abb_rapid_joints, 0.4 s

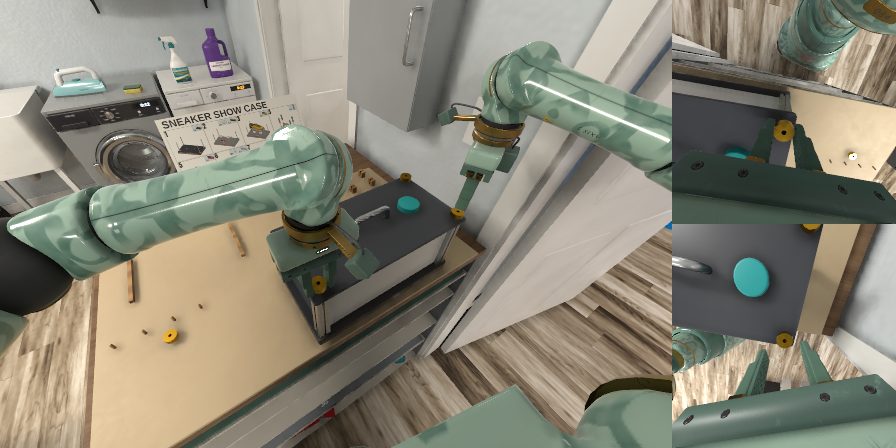R joints 83 74 -66 107 136 -128 42, 417 -407 1098, 0 0 -100, 60 -80 0, 44. L joints 88 -1 -80 99 129 -125 -28, 348 -79 1066, -1 0 -100, -16 99 0, 26. Torso joints 377. Base. Head -20 45. Camera 129 -28 1417, 67 -24 -70, -34 -94 0
T_ROB_R: MoveAbsJ [82.9,74.2,-66.2,107.5,136.0,-127.8,41.7], vmax, fine, tool0;
T_ROB_R: g_MoveTo 43.8;
T_ROB_L: MoveAbsJ [88.1,-1.1,-80.4,98.6,128.6,-125.0,-28.4], vmax, fine, tool0;
T_ROB_L: g_MoveTo 25.9;
Set_torso [377.3];
Set_base [0.0,0.0,0.0];
Set_head [-20.1,44.6];

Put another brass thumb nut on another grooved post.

T_ROB_L: MoveAbsJ [86.8,-1.0,-80.8,98.6,126.9,-124.7,-28.9], vmax, fine, tool0;
T_ROB_L: g_MoveTo 0.0;
Set_base [0.0,-0.1,0.0];
Set_head [-20.0,44.6];
